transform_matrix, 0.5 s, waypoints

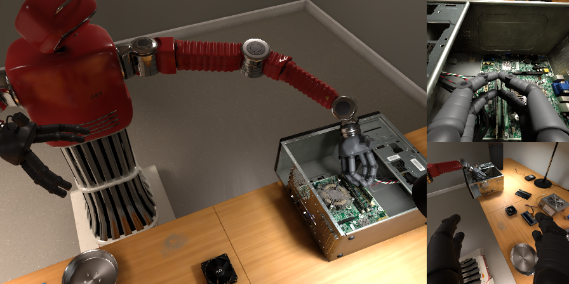R 471 -29 389, 32 76 -56, 91 -42 -4, 126, tips 18 -74 147, 18 74 147, -18 74 147, -18 -74 147. L 642 735 102, 74 -4 -68, -6 -100 0, 0, tips 18 6 146, 18 -7 146, -18 -7 146, -18 7 146. Camera 1039 71 996, -61 26 -75, 39 92 0
right matrix: 0.263 0.909 0.325 0.471 0.495 -0.416 0.763 -0.029 0.828 -0.039 -0.559 0.389; gripper: 0.126; thumb: 0.018 -0.074 0.147; index: 0.018 0.074 0.147; middle: -0.018 0.074 0.147; ring: -0.018 -0.074 0.147
left matrix: 0.675 -0.057 0.735 0.642 -0.036 -0.998 -0.044 0.735 0.737 0.003 -0.676 0.102; gripper: 0.000; thumb: 0.018 0.006 0.146; index: 0.018 -0.007 0.146; middle: -0.018 -0.007 0.146; ring: -0.018 0.007 0.146

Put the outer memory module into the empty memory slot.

right matrix: 0.262 0.909 0.325 0.471 0.495 -0.416 0.763 -0.029 0.828 -0.039 -0.559 0.389
left matrix: 0.674 -0.048 0.737 0.644 -0.036 -0.999 -0.032 0.740 0.738 -0.005 -0.675 0.076; thumb: 0.018 -0.005 0.141; index: 0.018 0.008 0.138; middle: -0.018 0.009 0.138; ring: -0.018 -0.009 0.138
